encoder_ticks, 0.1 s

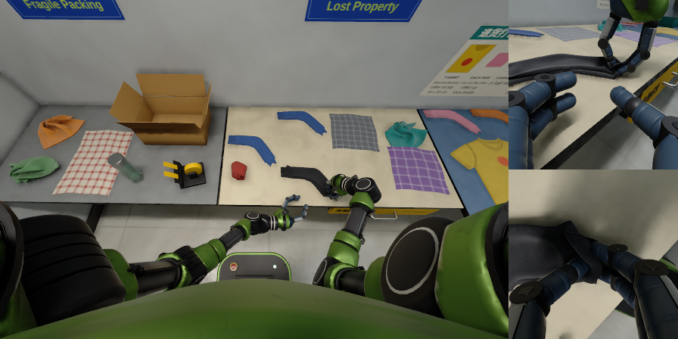R joints 33 -6 93 43 -70 106, 443 -359 819, 8 4 -100, -84 -53 -9, 0, tips 0 -10 146, 12 5 148, -12 6 147. L joints -45 0 55 117 -51 -40, 384 -208 849, 65 -75 -9, -75 -66 0, 32, tips 0 25 145, 12 -24 146, -12 -24 147. Torso joints 725. Base. Head 0 62. Camera 95 -1 1712, 47 0 -88, 0 -100 0
2421,1983,3104,2535,1249,3253,0,0,-10,146,12,5,148,-12,6,147,1531,2050,2678,3382,1472,1597,32,0,25,145,12,-24,146,-12,-24,147,725,0,0,2048,2048,2754

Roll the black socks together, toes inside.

2420,1984,3099,2535,1251,3251,0,0,4,140,12,-3,143,-12,-4,142,1530,2050,2679,3382,1472,1598,32,0,26,145,12,-24,147,-12,-24,146,725,0,0,2048,2050,2754
